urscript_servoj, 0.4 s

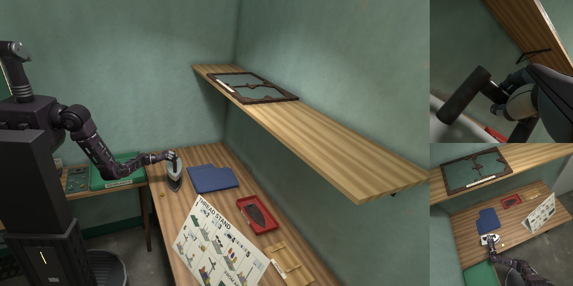R joints 0 18 11 71 -84 -66 110, 376 -534 181, 15 -82 -54, 8 -54 84, 11, tips 13 32 105, 19 57 105, 3 54 104, -8 34 55, -18 33 50. Torso joints 875. Base. Camera -844 -678 1048, 85 -7 -51, -3 -100 8
servoj([-0.0073, 0.3092, 0.1891, 1.2378, -1.4586, -1.1532, 1.9112])
rq_move(222)
set_thumb([0.013, 0.032, 0.105])
set_index([0.019, 0.057, 0.105])
set_middle([0.003, 0.054, 0.104])
set_ring([-0.008, 0.034, 0.055])
set_little([-0.018, 0.033, 0.050])
set_torso([0.875])
set_base([0.000, 0.000, 0.0000])

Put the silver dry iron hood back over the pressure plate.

servoj([0.0033, 0.3080, 0.1798, 1.1948, -1.4735, -1.1560, 1.9487])
rq_move(255)
set_thumb([0.014, 0.056, 0.095])
set_index([0.018, 0.045, 0.102])
set_middle([0.004, 0.042, 0.098])
set_ring([-0.009, 0.034, 0.055])
